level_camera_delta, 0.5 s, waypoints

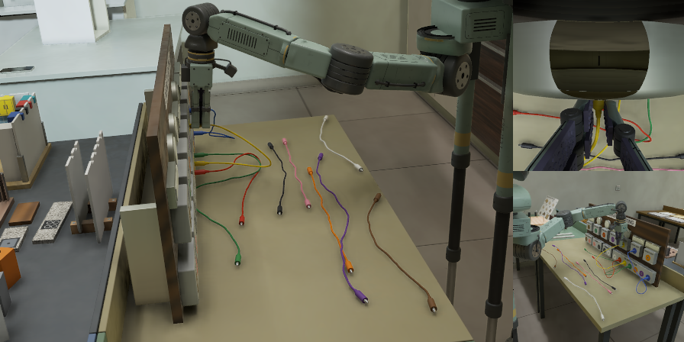R -174 540 1537, -11 99 -1, -10 0 99, 11. Base. Camera 723, -3 41 91, 100 7 0

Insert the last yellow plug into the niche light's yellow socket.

R501500500500500500511 B500500500
